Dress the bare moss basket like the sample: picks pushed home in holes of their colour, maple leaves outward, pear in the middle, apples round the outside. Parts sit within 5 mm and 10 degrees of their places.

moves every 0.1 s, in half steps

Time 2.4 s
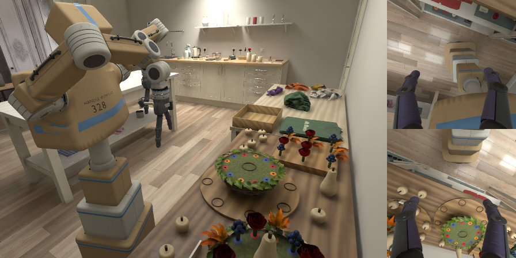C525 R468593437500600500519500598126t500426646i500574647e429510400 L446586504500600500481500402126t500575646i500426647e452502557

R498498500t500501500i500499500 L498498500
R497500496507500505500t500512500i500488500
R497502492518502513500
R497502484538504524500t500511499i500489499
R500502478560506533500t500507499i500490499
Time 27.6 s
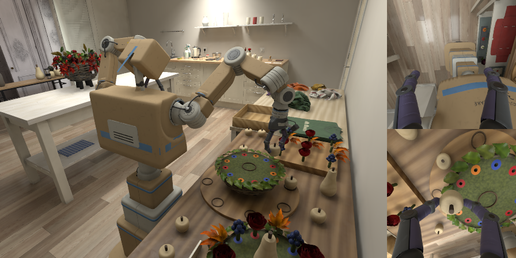C525 R581620446499600501411500454044t500470646i500530646e545535484 L439586562500600500584500446126t500575646i500426647e384520572

R501498370
R499506370
R499516374498502500500
R501536386
R500556403
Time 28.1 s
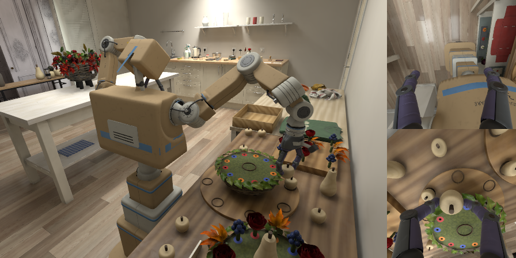C525 R582624413499600500411499455044t500470646i500530646e554539458 L439586562500600500584500446126t500575646i500426647e384520573

R497576436e525544443
R495584468
R489578496
R488560510
R490536512
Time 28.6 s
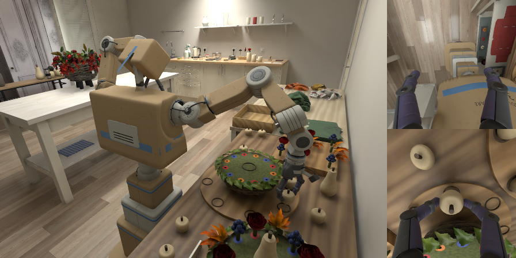C525 R581645405499600500411499455044t500470646i500530646e560550450 L439586562500600500584500446126t500575646i500426647e384520573

R491520508
hold
R496500501
hold
R498496500
hold
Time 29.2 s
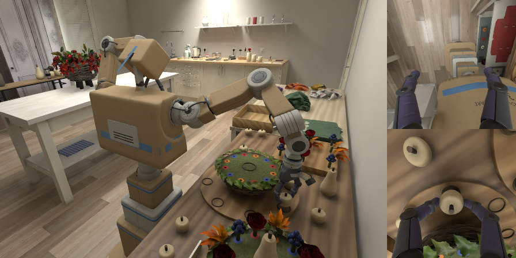C525 R580648406500600500411499455044t500470646i500530646e561551451 L439586562500600500584500446126t500575646i500426647e384520573

hold
R498496500
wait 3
R498506498
R498514498
R498514498
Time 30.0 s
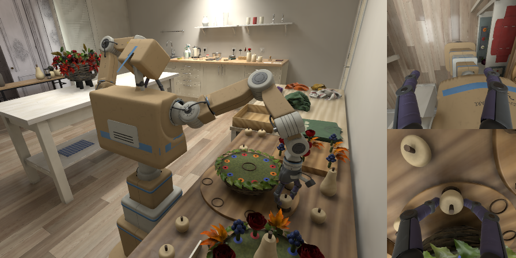C525 R580650406499600500411499455044t500470646i500530646e561552451 L439586562500600500584500446126t500575646i500426647e384520573

R498510500t500509498i500487497
R498506500t500503499i500496499
Rt500499500i500501500
Rt500497500i500503500
Rt500495500i500505500
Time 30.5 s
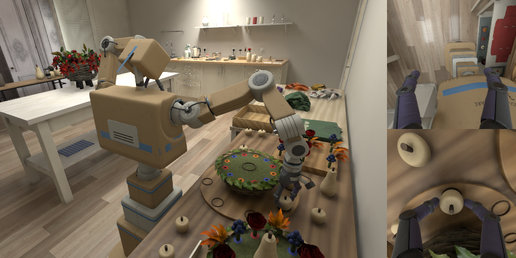C525 R580651406500600500411499455048t500467646i500532646e561553450 L439586562500600500584500446126t500575646i500426647e384520573

Rt500491500i500509500
Rt500493500i500507500
hold
hold
hold
R496486501
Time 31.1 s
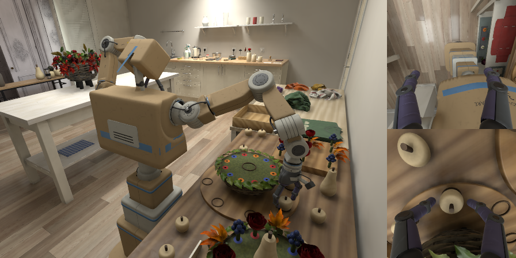C525 R580651406500600500411499455063t500460646i500539646e561553450 L439586562500600500584500446126t500575646i500426647e384520573

R498472498t500499500i500501500
R504456497500502498500
R515446491498506498500
R539458481493516497500
R568480470489524494500
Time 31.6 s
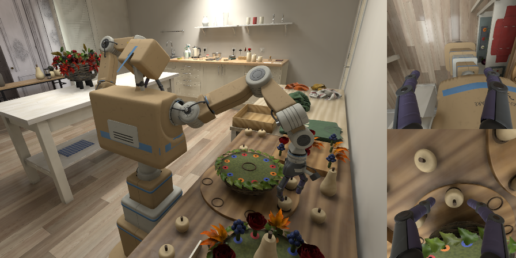C525 R584642404501600497408500460065t500459646i500540646e559549451 L438586562500600500584500446126t500575646i500426647e384520573

R589498461483530495500
R590508459483532495500
R574508467485526494500
R549504478489518496500
R522500488
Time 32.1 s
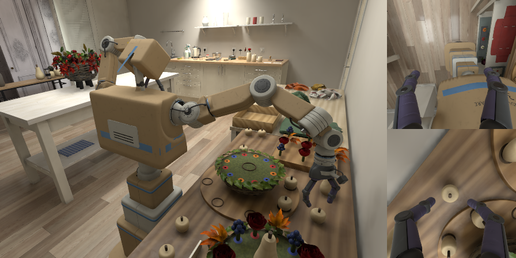C525 R605643395502599484401499484065t500459646i500540646e561556442 L439586562500600500584500446126t500575646i500426647e384520573

R504498497497502496500
R498496500
hold
R498500498
R495514497
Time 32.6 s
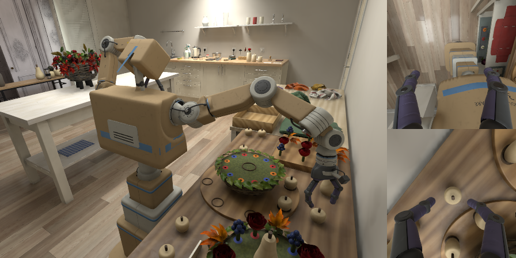C525 R606643394503598483401500485065t500459646i500540646e561557443 L439586562500600500584500446126t500575646i500426647e384520573

R493528497
R492540499
R494546499t500505500i500495500
R496536499
R498522498t500505500i500495500
